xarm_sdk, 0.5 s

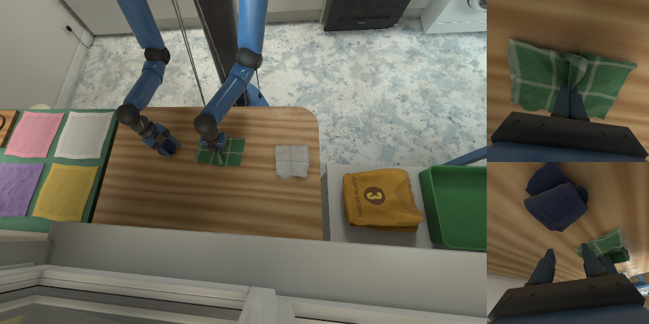R 500 -146 210, 21 39 -90, -87 49 1, 50. L 474 40 161, 0 0 -100, 5 100 0, 6. Base. Camera 812 276 1028, -31 -14 -94, -8 99 -12
right.set_servo_cartesian([499.8, -146.3, 209.8, 179.6, 26.1, -119.8])
right.set_gripper_position(454)
left.set_servo_cartesian([473.8, 40.1, 161.3, -179.8, 0.2, 177.0])
left.set_gripper_position(56)
base.move(0.0, 0.0, 0.0)

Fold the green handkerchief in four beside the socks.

right.set_servo_cartesian([499.7, -146.1, 209.5, 179.6, 26.1, -119.8])
left.set_servo_cartesian([473.9, 40.6, 184.7, -180.2, 1.8, 176.3])
left.set_gripper_position(54)
base.move(0.1, 0.2, 0.0)
